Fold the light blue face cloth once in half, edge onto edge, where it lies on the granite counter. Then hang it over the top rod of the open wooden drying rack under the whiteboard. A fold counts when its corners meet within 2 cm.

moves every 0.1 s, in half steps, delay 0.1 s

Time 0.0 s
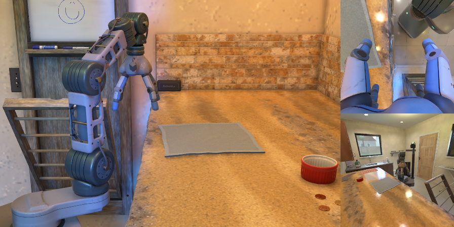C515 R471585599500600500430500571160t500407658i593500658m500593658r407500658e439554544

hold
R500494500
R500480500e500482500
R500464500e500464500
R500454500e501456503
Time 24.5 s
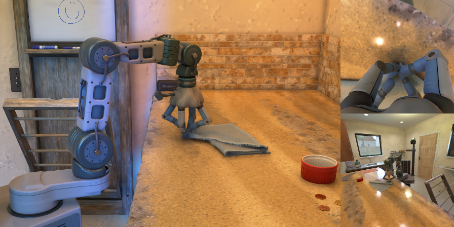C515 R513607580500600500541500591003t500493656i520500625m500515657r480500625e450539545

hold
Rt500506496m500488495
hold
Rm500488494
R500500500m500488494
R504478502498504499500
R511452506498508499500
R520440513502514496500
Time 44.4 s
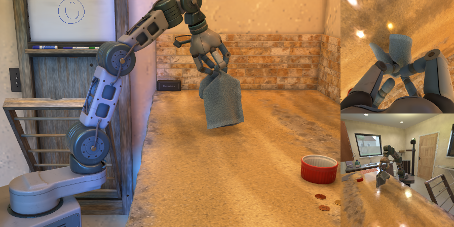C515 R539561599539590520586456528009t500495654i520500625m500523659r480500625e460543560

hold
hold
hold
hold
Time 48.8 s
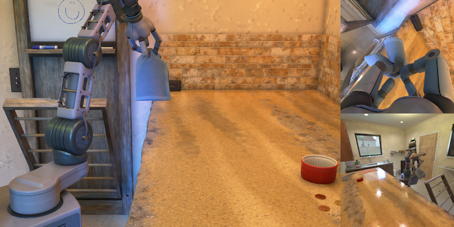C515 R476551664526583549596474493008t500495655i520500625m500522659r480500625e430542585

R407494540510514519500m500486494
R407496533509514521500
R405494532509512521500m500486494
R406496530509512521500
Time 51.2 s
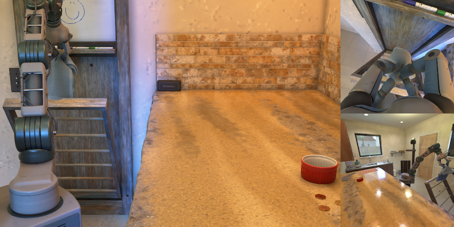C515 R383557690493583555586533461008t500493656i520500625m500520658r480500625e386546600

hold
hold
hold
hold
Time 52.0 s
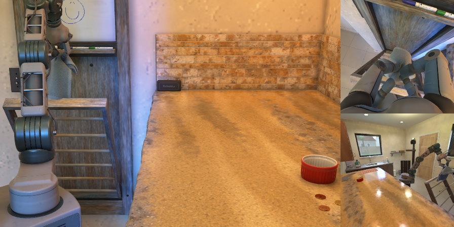C515 R383557690493583555586533461008t500493656i520500625m500520658r480500625e386546600

hold
hold
R500510496493490492500
R503522490487478486500
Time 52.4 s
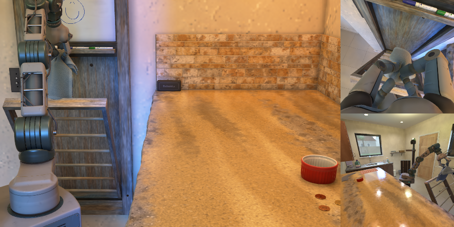C515 R383558690493584554587532462008t500493656i520500625m500520658r480500625e386546600

R502528488485472482500
R503530486484474484500
R499530477482480488500
R497528469479488493500
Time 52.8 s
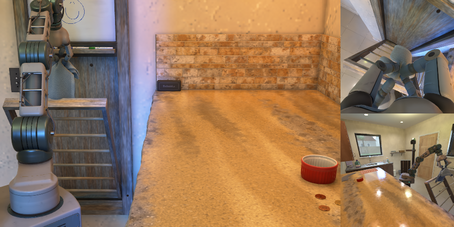C515 R384564686494590543596517476008t500493656i520500625m500520658r480500625e387547600

R498526467480494496500
R498524470481496497500
R497514480
R499504493496500500500
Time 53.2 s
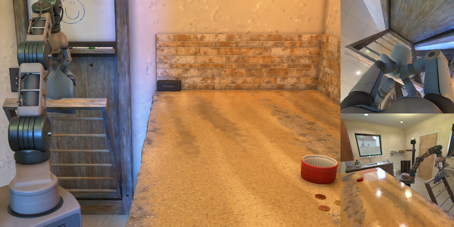C515 R383569680496595529597511479008t500493655i520500625m500520658r480500625e387547600

R501500498
hold
hold
hold
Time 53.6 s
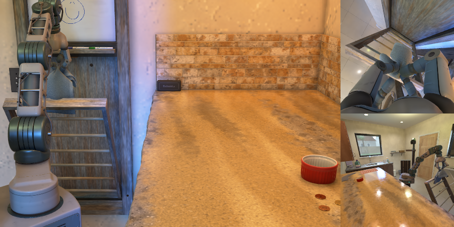C515 R383570679496596529597511478008t500493655i520500625m500520659r480500625e386547600

hold
hold
hold
hold
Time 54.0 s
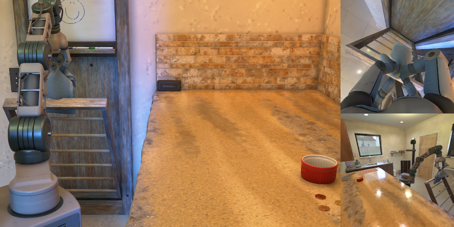C515 R383570679496596529597511478008t500493655i520500625m500520658r480500625e386547600

hold
hold
hold
hold
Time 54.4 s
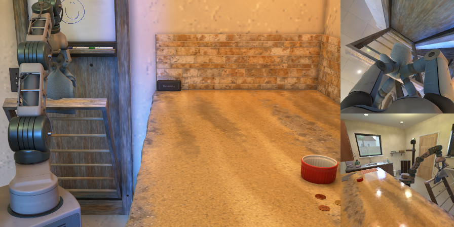C515 R383570679496596529597511478008t500493655i520500625m500520658r480500625e386547600

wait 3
R501508489491498500500
R500516479483498498500
R500522479481498497500
R499526486483498498500
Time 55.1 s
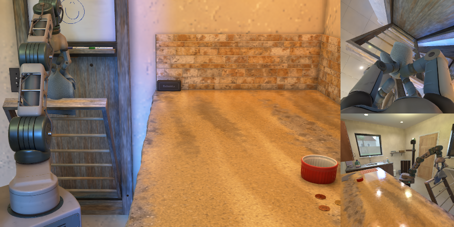C515 R383572677497598521597508478008t500494655i520500625m500520659r480500625e387548602

R499532493485498499500
R500534500487500499500
R499532502488500498500
R499528502489498499500
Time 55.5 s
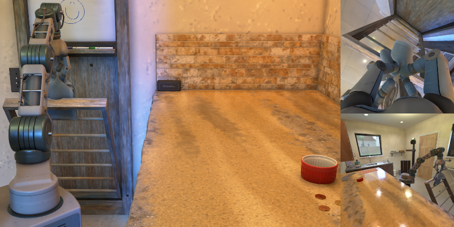C515 R383579675498599510597505478008t500494655i520500625m500520659r480500625e387550605

R501518503494498499500
hold
R501500498
hold
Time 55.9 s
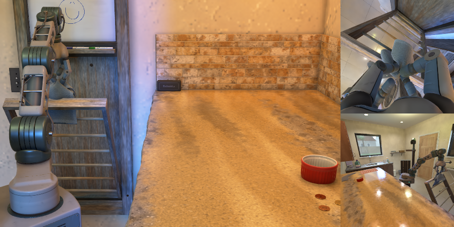C515 R383582675498600507598503479008t500494655i520500625m500520659r480500625e387552608

hold
hold
hold
hold
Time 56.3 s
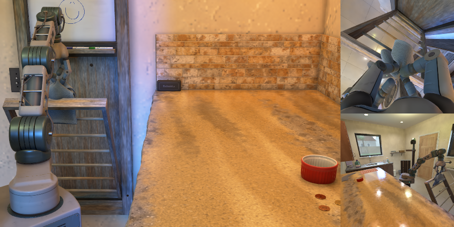C515 R383582675498600507598503479008t500494655i520500625m500520659r480500625e387552608

hold
hold
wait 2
R501516507496494500500
R499532513492488498500
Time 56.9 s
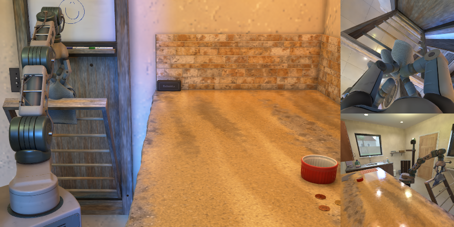C515 R383582675498600507598503479008t500494655i520500625m500520659r480500625e387552608

R500540516492488498500
R500540509496490500500
R501538503497496501500
R499538502498498499500
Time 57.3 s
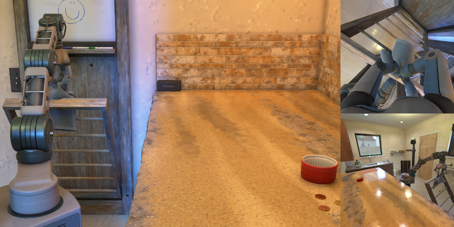C515 R383590678499600501599501487008t500494655i520500625m500520659r480500625e387554611

R501540503498500499500
R499538502498500499500
R500528500
R500520500
